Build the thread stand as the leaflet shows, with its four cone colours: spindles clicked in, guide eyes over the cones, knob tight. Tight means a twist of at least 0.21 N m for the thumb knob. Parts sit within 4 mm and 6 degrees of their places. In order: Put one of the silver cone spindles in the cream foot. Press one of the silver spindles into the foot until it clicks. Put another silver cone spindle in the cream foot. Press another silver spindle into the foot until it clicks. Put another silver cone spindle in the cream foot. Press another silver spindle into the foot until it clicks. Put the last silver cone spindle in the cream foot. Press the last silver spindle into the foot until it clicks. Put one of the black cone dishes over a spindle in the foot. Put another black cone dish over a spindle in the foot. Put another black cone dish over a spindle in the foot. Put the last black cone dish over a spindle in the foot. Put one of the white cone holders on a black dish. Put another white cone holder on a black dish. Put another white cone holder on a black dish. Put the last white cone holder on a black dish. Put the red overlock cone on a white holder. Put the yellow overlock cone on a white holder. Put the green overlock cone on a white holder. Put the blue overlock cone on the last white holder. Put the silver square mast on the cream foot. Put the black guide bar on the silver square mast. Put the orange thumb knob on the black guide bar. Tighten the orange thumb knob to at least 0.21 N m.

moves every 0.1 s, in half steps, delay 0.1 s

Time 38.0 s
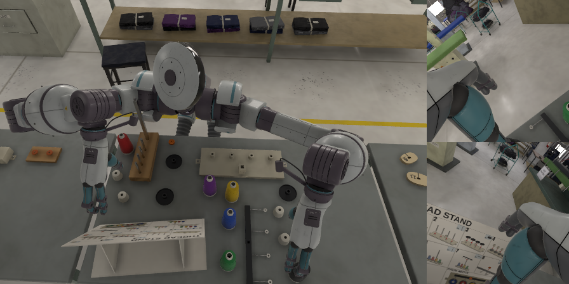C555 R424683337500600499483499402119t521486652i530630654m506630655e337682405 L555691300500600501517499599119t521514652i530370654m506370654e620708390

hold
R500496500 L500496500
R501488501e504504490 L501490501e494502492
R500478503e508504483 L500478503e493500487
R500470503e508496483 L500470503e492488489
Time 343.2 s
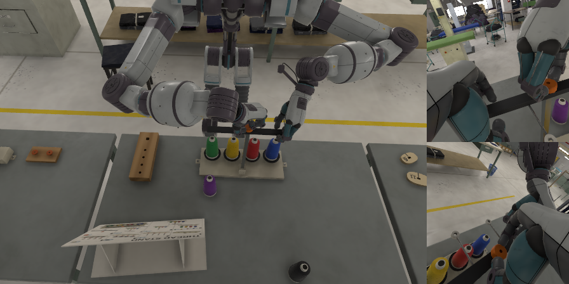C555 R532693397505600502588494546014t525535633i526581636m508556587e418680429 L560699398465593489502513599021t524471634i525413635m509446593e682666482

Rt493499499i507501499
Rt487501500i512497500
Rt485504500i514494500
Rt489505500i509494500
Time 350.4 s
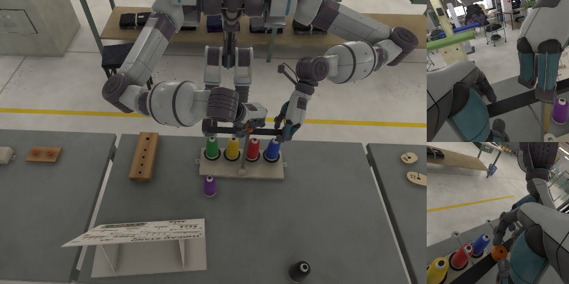C555 R532693397505600502588494546009t515538633i534577636m508556587e418680429 L560699398465593489502513599021t524471634i525413635m509446593e682666482

Rt509505497i494495497
Rt508505497
Rt504498500i498500500
Rt502497500i500503500
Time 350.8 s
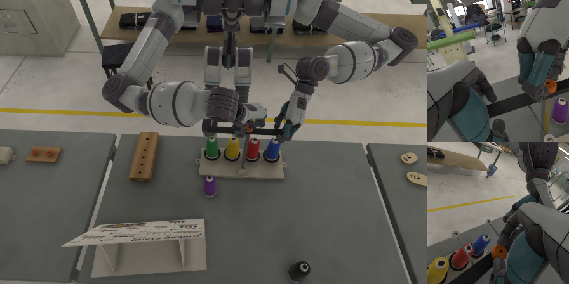C555 R532693397505600502588494546012t524536633i527580636m508556587e418680429 L560699398465593489502513599021t524471634i525413635m509446593e682666482

Rt500497499i500504499
Rt497498499i504502499
Rt491500500i509499500
Rt485503500i513496500
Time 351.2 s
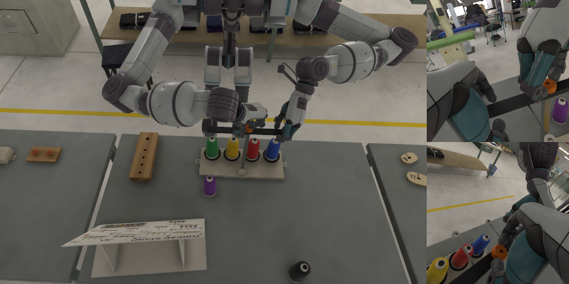C555 R532693397505600502589494546017t523532633i529584635m508556587e418680430 L560699398465593489502513599021t524471634i525413635m509446593e682666482

Rt485505500i512494500
Rt492506500i507494500
Rt500507500i500493499
Rt505509499i495491498
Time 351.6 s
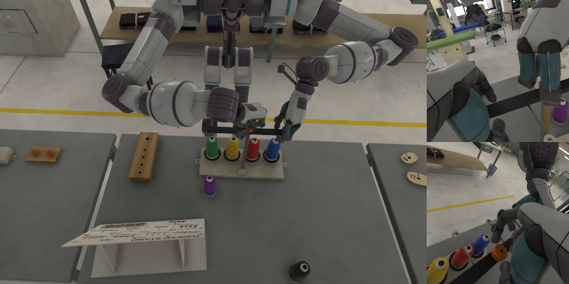C555 R532693397505600502588494546008t507538633i543577635m508556587e418680430 L560699398465593489502513599021t524471634i525413635m509446593e682666482

Rt506508498i495492497
Rt506505499i496495498
Rt507504499i496495498
Rt508503498i495496497
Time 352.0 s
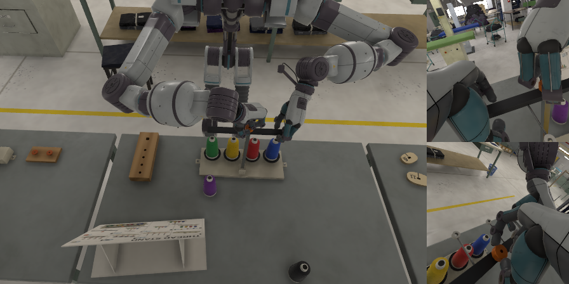C555 R532693397505600502589494546004t510541633i540574635m508556587e418680430 L560699398465593489502513599021t524471634i525413635m509446593e682666482

Rt509503498i494496497
Rt510503498i493496497
Rt510504497i493496497
Rt509505497i493495497
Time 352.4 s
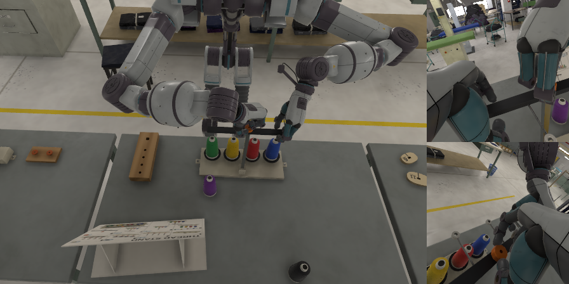C555 R532693397505600502588494546009t517537634i534578636m508556587e418680429 L560699398465593489502513599021t524471634i525413635m509446593e682666482

Rt508505497i495494497
Ri497493497
Rt501498499i498502499
Rt500497500i499505500
